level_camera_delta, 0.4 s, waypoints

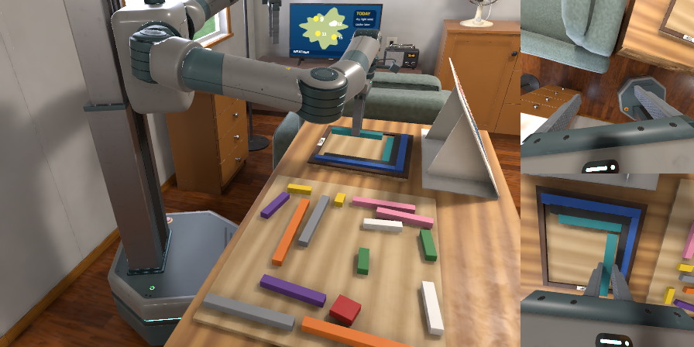R 282 488 1070, 0 100 0, -37 0 -93, 21. L 45 303 1571, 0 100 0, 7 0 -100, 128. Base. Camera 595, -2 51 86, 100 3 0

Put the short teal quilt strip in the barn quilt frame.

R501518499500500500497 L500500500500500500500 B500500500
